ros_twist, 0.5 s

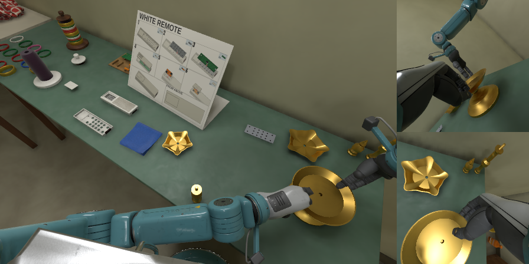R 396 -330 85, -27 47 -84, 42 -73 -54, 30, tips 15 24 125, 21 69 126, 4 69 125. L 328 -213 78, 34 -58 -74, -37 64 -67, 0, tips 16 -35 123, 20 -48 124, 5 -49 123. Base. Head 11 54. Camera 144 14 565, 58 11 -81, 19 -98 0

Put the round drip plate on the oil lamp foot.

right_twist: {linear: {x: -0.001, y: 0.001, z: -0.005}, angular: {x: 0.00, y: 0.00, z: 0.00}}
right_gripper: {position: 0.028}
right_thumb: {thumb_x: 0.000, thumb_y: 0.000, thumb_z: 0.000}
right_index: {index_x: 0.003, index_y: 0.000, index_z: -0.001}
right_middle: {middle_x: 0.000, middle_y: 0.000, middle_z: 0.000}
left_twist: {linear: {x: -0.002, y: 0.002, z: -0.005}, angular: {x: 0.00, y: 0.00, z: 0.00}}
left_gripper: {position: 0.000}
left_thumb: {thumb_x: 0.000, thumb_y: 0.000, thumb_z: 0.000}
left_index: {index_x: 0.000, index_y: 0.000, index_z: 0.000}
left_middle: {middle_x: 0.000, middle_y: 0.000, middle_z: 0.000}
cmd_vel: {linear: {x: 0.000, y: 0.000}, angular: {z: 0.000}}
head: {pan: 0.00, tilt: 0.00}
